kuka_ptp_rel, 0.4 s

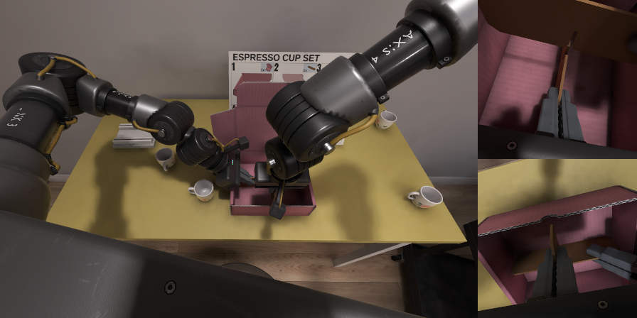R joints 118 -7 -119 128 -53 -5 -153, 373 -21 110, 18 4 -98, -21 98 0, 2. L joints 83 35 -110 126 -31 -21 86, 417 47 47, 14 -63 -76, -98 -21 0, 2. Torso joints 698. Base. Camera 121 16 583, 56 12 -82, 22 -98 0

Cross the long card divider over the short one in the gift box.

R: PTP_REL {A1 -3.47, A2 -1.16, A3 -2.12, A4 -1.25, A5 -0.07, A6 -3.19, A7 -0.56}
R: GRIP(0.0)
L: GRIP(0.0)
